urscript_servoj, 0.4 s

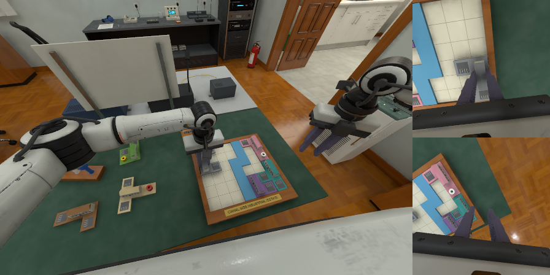R joints 111 87 -111 119 -89 90 -116, 349 -410 948, 0 0 -100, -54 -84 0, 34. L joints 75 3 -92 82 -105 85 85, 425 -51 833, 0 0 -100, -10 99 0, 23. Torso joints 378. Base. Camera 145 -13 1342, 62 -11 -77, -17 -99 0
servoj([1.9437, 1.5248, -1.9399, 2.0815, -1.5568, 1.5669, -2.0217]) # right
rq_move(187) # right
servoj([1.3084, 0.0549, -1.6037, 1.4244, -1.8282, 1.4887, 1.4860]) # left
rq_move(209) # left
set_torso([0.378])
set_base([0.000, 0.000, 0.0000])

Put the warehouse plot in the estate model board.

servoj([1.2935, 0.0551, -1.6154, 1.4150, -1.8411, 1.4719, 1.4803]) # left
rq_move(255) # left
